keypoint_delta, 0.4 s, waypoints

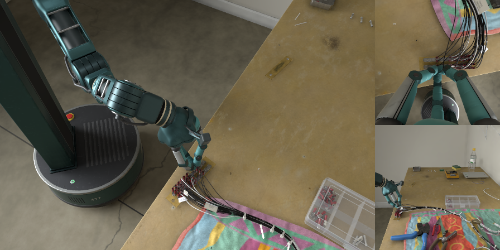R 15 694 367, 31 91 -27, -92 22 -31, 0, tips 0 -6 155, 6 4 153, -6 3 153. Camera 731, 0 82 57, 100 0 0

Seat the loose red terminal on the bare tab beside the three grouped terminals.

R502497498496503502496503502t500511494i489494494m509494495
